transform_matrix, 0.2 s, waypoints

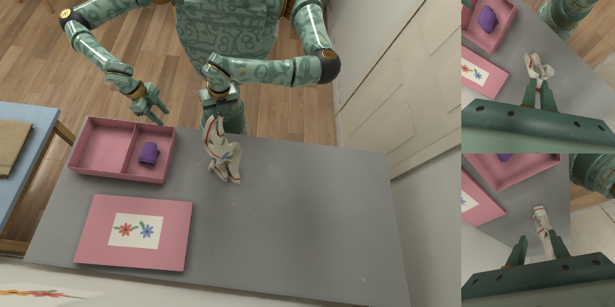R 400 -185 328, 10 50 -86, -99 14 -3, 44. L 399 20 392, 1 -1 -100, -44 90 -1, 10. Base. Camera 881 88 1112, -43 -1 -90, -12 99 5
right matrix: -0.109 -0.989 0.099 0.400 -0.856 0.144 0.496 -0.185 -0.505 -0.031 -0.863 0.328; gripper: 0.044
left matrix: -0.900 -0.436 0.006 0.399 -0.436 0.900 -0.007 0.020 -0.002 -0.009 -1.000 0.392; gripper: 0.010
base: 0.000 0.000 0.000

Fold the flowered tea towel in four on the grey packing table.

right matrix: -0.129 -0.981 0.144 0.395 -0.751 0.192 0.631 -0.142 -0.647 -0.027 -0.762 0.293; gripper: 0.041
left matrix: -0.915 -0.404 0.005 0.411 -0.404 0.915 -0.008 0.036 -0.002 -0.009 -1.000 0.426; gripper: 0.005
